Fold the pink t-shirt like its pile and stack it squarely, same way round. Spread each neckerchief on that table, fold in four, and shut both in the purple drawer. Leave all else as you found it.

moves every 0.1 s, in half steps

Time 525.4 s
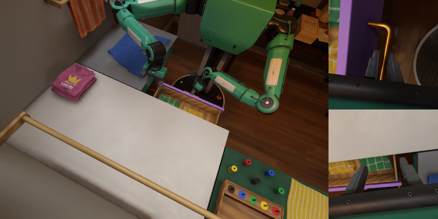C560 R503689389501599488409505541061e457642475 L567746414458588476539541583015e649676360

L478498452487498507500
L479498450487500507500
L477498449486500506500
L479496450486500506500
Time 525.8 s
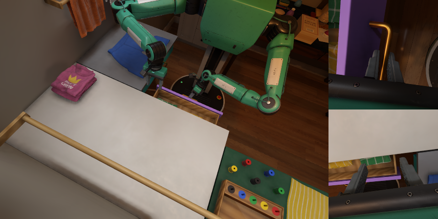C560 R503689389500599489409505541061e457642475 L563747406455584469537549579015e649675359

L480496453487500507500e497484494
L480496453488500505500
L479496455491500504500
L481494456493498505500
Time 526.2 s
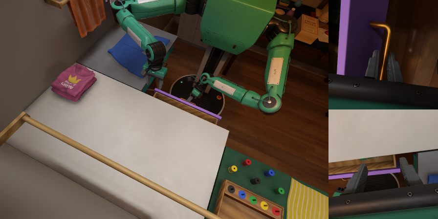C560 R503689389501599489409505541061e457642475 L559747398453581464536555576015e649673358

L481494456
L482494457495500502500
L483494459
L484494462
